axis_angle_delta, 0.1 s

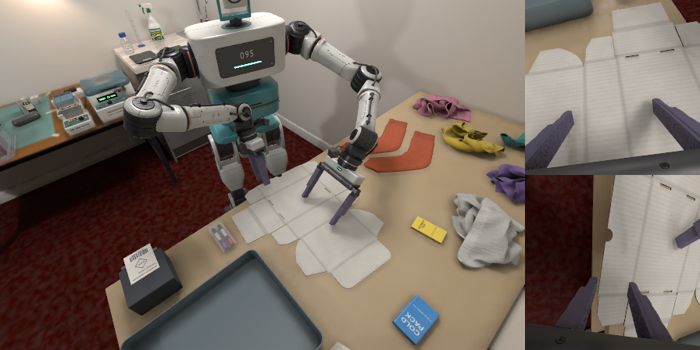R 366 -63 35, 40 8 -92, 90 14 40, 50. L 561 61 26, 11 -56 -82, -99 -16 -3, 128. Base. Camera 945 -246 676, -67 21 -71, 38 92 -8

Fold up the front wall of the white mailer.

right position: 0.8 0.0 -2.5; rotation: -0.42 -0.81 -0.42 1.8
left position: 0.2 -0.3 -1.3; rotation: -0.39 -0.78 0.49 0.3
base: 0.0 0.0 0.0
